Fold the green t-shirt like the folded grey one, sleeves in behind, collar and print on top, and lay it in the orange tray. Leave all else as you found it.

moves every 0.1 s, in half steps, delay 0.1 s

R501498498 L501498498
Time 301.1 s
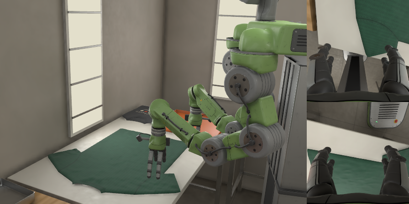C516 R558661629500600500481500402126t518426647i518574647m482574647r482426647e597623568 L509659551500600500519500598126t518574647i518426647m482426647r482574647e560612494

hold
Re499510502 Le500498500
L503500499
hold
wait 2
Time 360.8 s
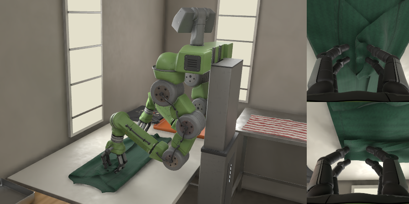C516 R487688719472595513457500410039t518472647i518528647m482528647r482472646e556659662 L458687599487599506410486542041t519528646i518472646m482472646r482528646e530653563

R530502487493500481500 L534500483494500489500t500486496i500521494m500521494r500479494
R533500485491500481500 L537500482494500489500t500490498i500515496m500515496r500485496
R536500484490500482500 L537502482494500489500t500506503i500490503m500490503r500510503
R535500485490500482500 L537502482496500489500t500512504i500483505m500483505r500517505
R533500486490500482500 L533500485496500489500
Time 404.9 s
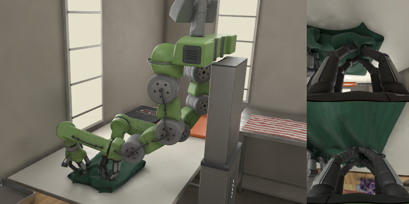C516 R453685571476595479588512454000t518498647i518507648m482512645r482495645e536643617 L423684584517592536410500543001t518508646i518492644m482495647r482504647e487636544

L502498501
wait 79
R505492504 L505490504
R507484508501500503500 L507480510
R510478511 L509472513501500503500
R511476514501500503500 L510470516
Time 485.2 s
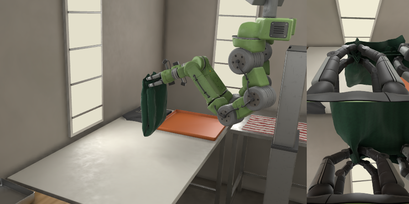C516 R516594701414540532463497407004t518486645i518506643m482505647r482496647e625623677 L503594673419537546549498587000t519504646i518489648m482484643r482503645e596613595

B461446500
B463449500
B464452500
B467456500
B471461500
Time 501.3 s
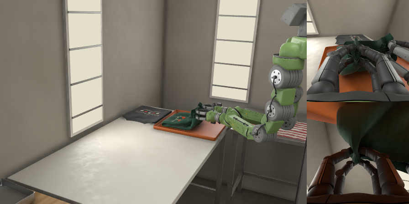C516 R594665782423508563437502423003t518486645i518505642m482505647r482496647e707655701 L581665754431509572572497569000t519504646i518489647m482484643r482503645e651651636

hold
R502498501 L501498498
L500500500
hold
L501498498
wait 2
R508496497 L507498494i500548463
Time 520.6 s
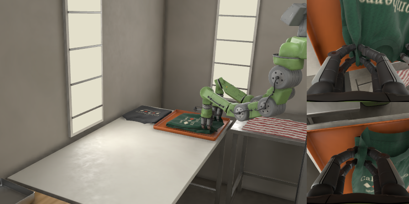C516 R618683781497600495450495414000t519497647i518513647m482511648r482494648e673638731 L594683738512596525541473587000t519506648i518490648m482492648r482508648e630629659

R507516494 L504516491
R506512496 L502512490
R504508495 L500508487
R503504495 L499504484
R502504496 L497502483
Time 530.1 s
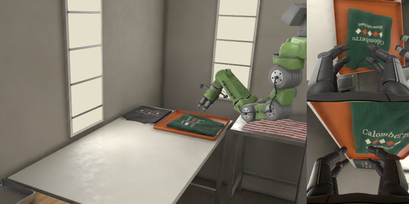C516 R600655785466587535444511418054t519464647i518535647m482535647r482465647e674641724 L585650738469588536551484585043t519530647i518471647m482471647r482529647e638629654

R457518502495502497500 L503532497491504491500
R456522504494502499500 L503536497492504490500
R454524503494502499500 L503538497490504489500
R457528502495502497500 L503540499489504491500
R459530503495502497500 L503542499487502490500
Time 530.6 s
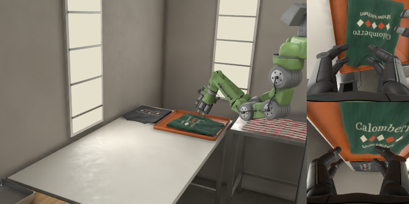C516 R588661787468590531442508419079t519452647i518548647m482548647r482452647e666638728 L586659738478593528553487584045t519531647i518470647m482470647r482531647e635628657

R461532504494502499500 L503542499488504488500
R465532504494502499500 L503542497490504489500
R470534504494502499500 L502542496489504491500
R472534503494502499500 L501540498489502491500
R475534502495502497500 L501540498491502491500
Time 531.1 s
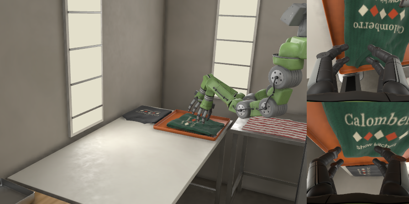C516 R578670788471592526441504420080t519452647i518548647m482548647r482452647e659635732 L586671738488598518554491584045t519531647i518470647m482470647r482531647e632626661

R479534502495502497500 L501538498492502494500
R484534501496502500500 L503536497492502494500
R488532501496502500500 L503534497493502497500
R489532499496502498500 L503532497495500497500
R491528500496502498500 L501526498495500497500
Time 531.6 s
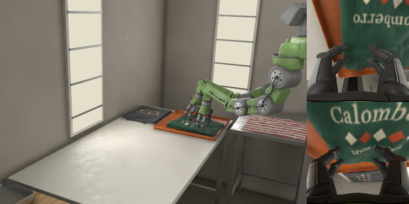C516 R573680789473594522439501421080t519452647i518548647m482548647r482452647e654633734 L587682738495599510555495583045t519531647i518470647m482470647r482531647e630625665

R494524499 L501522498495500497500
R498514499 L501510498
hold
L502498496
hold
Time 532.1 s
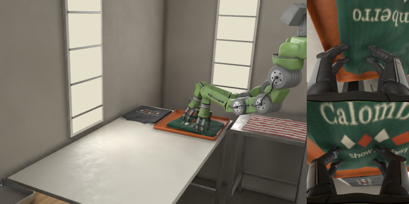C516 R571686790475595520438500421080t519452647i518548647m482548647r482452647e652632735 L587686738496600506555497583045t519531647i518470647m482470647r482531647e629624667

hold
hold
L501500498
R501500498 L501502498
R501502498 L502504496
R501502498 L502504496
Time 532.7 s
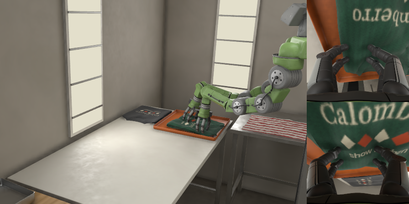C516 R571686790474594520438500421080t519452647i518548647m482548647r482452647e653632735 L587687738496600506555497583045t519531647i518470647m482470647r482531647e629624667

R501502498 L502504496
L501502498
R501500498 L501502498
Rt500500499 L501502498
R498500499
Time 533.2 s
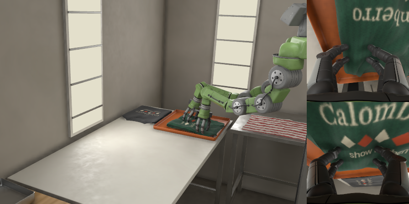C516 R571687790474594520438500421080t519452647i518548647m482548647r482452647e652632735 L587688738496600506555497583045t519531647i518470647m482470647r482530647e629624667

R498502499 L502502496
hold
L501502498
L501502498r500501500
hold
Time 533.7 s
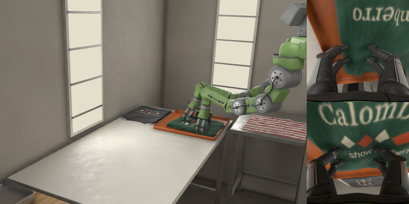C516 R571687790474595520438500421080t519452646i518548647m482548647r482452647e652631736 L587688738496600506555497583045t519531647i518470647m482470647r482530647e629624667

Rt500501501 Lm500499500
Li500499500r500501500
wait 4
Lt500500499
Lr500502500
hold
hold
Lt500500501
R500500500 L501502498
R497500501500498500500 L499502502
R494500504t499500500 L500500504500498500500
R493498506500496500500 L499500506500496500500m500500501r500502501
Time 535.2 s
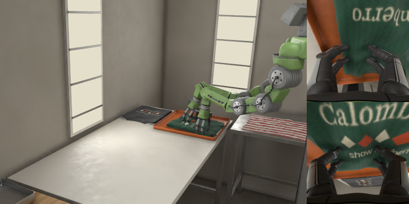C516 R570687790474595520439500421080t519452647i518548647m482548647r482452647e652631736 L587688738496600506555497583045t519531647i518469647m482469646r482530646e628624667

R492498507500496500500 L498502508500496500500
R490498508499496502500i500499500 L499502511500496500500
R490498508500494500500t500500499 L499500511500494500500
R492498507500494500500 L499502511500494500500
R490498508500494500500 L499500513502494501500
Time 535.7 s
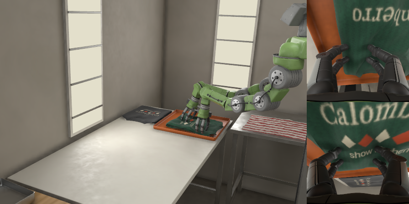C516 R568687793474595519442500418079t518453646i518548646m482548647r482452647e649628738 L586688741496600506551497586045t519531647i518469647m482469647r482530646e627622670

R490496508t501499500 L499502513502496501500t500500499
R490496508502496501500 L500502513500496500500m500500499
R491498509502494501500 L500502513500494500500
R491500509500494500500 L499502513
R490496508499496502500t500500501 L499502511502496501500
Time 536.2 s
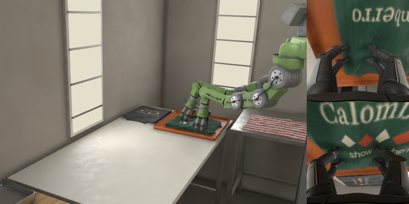C516 R565687795473595518446500416080t519452646i518548646m482548647r482452647e646624741 L586689745496600506547497588045t519531646i518469647m482470646r482530646e626618674

R493498506500496500500 L500502509502496501500t500500501
R493498506502496501500 L500500509500494500500
R493496506502496501500 L501502507
R496498505500496500500 L499502506
R497498501 L501502503502498501500m500500501
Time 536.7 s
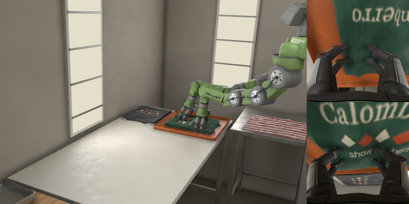C516 R562687798472595517449500414080t519452647i518548646m482548647r482452647e644620743 L585689748496600506544497590045t519530647i518469647m482469646r482530646e625615677

Li500501500r500503501
hold
L502502496500500500500
Ri500499501
hold
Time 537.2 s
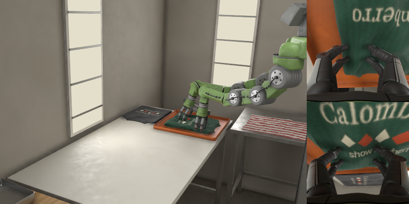C516 R562687798472595516450500413080t519452647i518548646m482548647r482452647e643619744 L585689749495600506543497590045t519530647i518470647m482470647r482530647e625615677

hold
R501490498t499498499i500502500m500502500r500498500 L502492496t500501500i500499500m500499500r500504501
R503482497t499491499i500509500m500508500r500492500 L502484496t500508500i500492500m500492500r500511501
R503474497t499484499i500516499m500513500r500487500 L502476496t500513500i500486500m500485500r500518500
R506472496t500486500i500518499m500517499r500483499 L504470495t500516500i500483500m500482500r500520499
R506466496t501484500i500518499m500518499r500482499 L504466495t500517500i500482500m500482500r500516499
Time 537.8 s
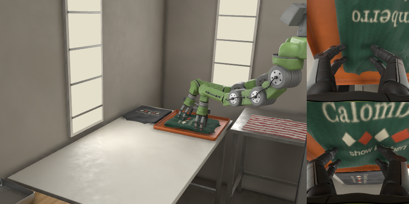C516 R562683798472595516450500413102t518440646i518558647m482557647r482443647e644620744 L585685749495600506543497590063t519540647i518461647m482460647r482543648e625615677

R510468493t501490501i500513500m500514500r500486500 L503462495t500517499i500482499m500483499r500514499
R511462496502500501500i500507500r500492500 L502460492t500518500i500482500m500483500r500515500
R513462495502500501500t500496500 L503460493503500503500t500518500i500482500m500482500r500517500
R518458495505500503500t500498500 L504458491506500507500t500512501i500484500m500484500r500515500
R526456492509498504500 L505454489508500510500t500507500
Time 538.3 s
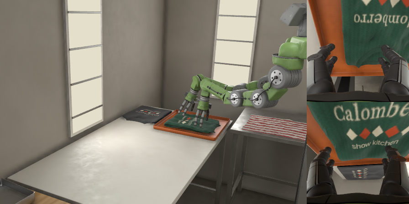C516 R565674798471594517450501413126t519426647i518574647m482574647r482426647e646621743 L586676748494599508543496590119t519568647i518433647m482433647r482568647e626615675

R537452491513498506500 L504450486512502512500t500505500
R546450490513500506500 L503450484514502513500t500503499
R553448489511500505500 L504448482511500514500
R560448490511498505500 L504448482511500514500
R561450491513498506500 L504448482513502515500
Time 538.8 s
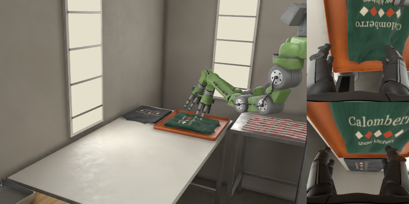C516 R576661796466590527451507413126t519426647i518574647m482574647r482426647e655630737 L586662745482597518545491589126t519574647i518426647m482426647r482574647e631620667

R562450489513500506500 L504448482514502513500
R559452487512500503500 L504446482514502513500
R557454486512502503500 L504446482513502515500
R554456487510502502500 L506448483514504517500
R552458487508504502500 L507448485518504519500
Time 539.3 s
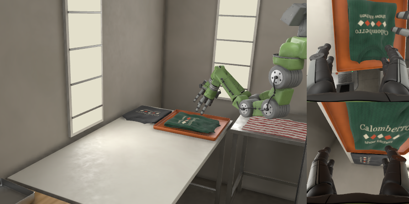C516 R591649793461585537450514414126t519426647i518574647m482574647r482426647e666636731 L587648741470590531548486587126t519574646i518426647m482426647r482574647e636624660

R551460486508504502500 L507450485518504519500
R549462485508504502500 L507452485516504518500
R546464486508504502500 L506454487517506516500
R543466487506504501500 L506456487515506516500
R542470486506504501500 L506458487515504516500
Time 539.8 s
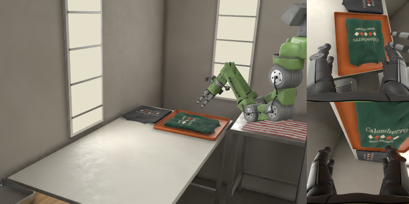C516 R604639790461581544447519417126t519426647i518574647m482574647r482426647e673638727 L588636738458578546555482582126t519574646i518426647m482426647r482574647e641629652

R540472485506504501500 L507460490513504515500
R537476486506504501500 L507466490512504512500
R533478486 L507468490512502512500
R529480489504502500500 L504470491510502511500
R525482489504502502500 L504474491508502510500
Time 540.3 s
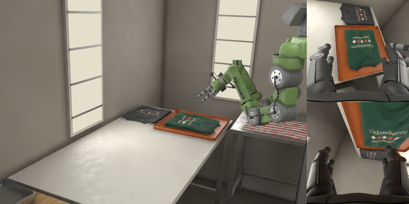C516 R614632788461578549445522420126t519426647i518574647m482574647r482426647e679638723 L589626736451567555560480578126t519574646i518426647m482426647r482574647e644632647

R517490492502502501500 L503484495
hold
L501498498
hold
hold
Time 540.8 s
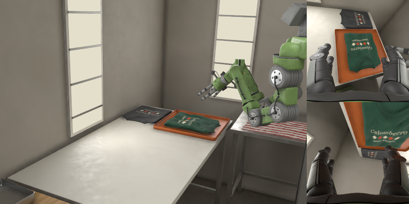C516 R616630787461577550444523421126t519426647i518574647m482574647r482426647e680638722 L589623736449564558561480577126t519574646i518426647m482426647r482574647e645633646

hold
hold
R502498496
hold
hold
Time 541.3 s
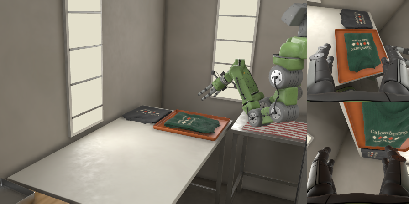C516 R616630787461577550444523421126t519426647i518574647m482574647r482426647e680638722 L590623736449564558561480577126t519574646i518426647m482426647r482574647e645633645

hold
hold
hold
hold
hold
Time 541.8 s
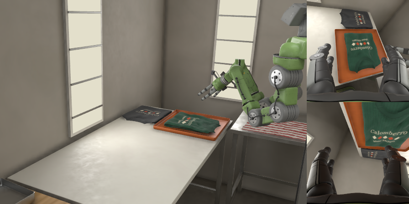C516 R616630787461577550444523421126t519426647i518574647m482574647r482426647e680638722 L589623736449564558561480577126t519574646i518426647m482426647r482574647e645633645

done
